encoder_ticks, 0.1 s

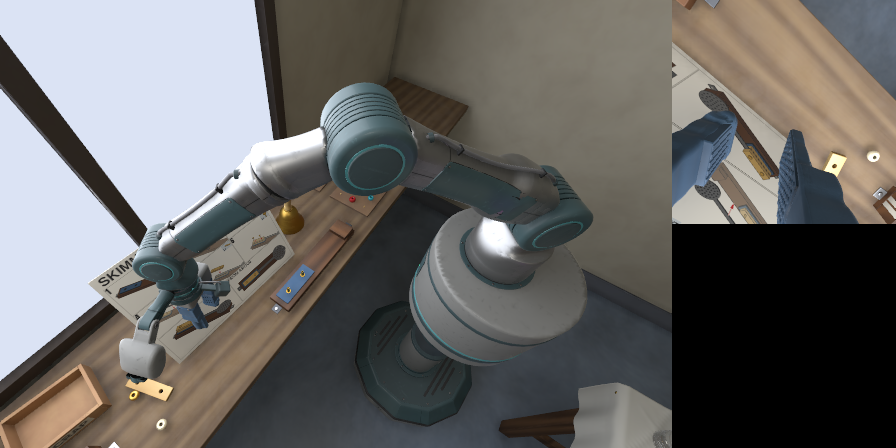R joints -49 57 72 9 49 15, 458 543 159, -6 10 -99, -48 87 12, 39. Torso joints 278. Base. Camera 104 550 863, 35 -47 -81, -76 -65 5
1485,2694,2869,2146,2605,2220,39,278,0,0,2048

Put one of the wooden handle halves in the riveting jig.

1486,2693,2870,2147,2605,2219,39,278,5,57,2048
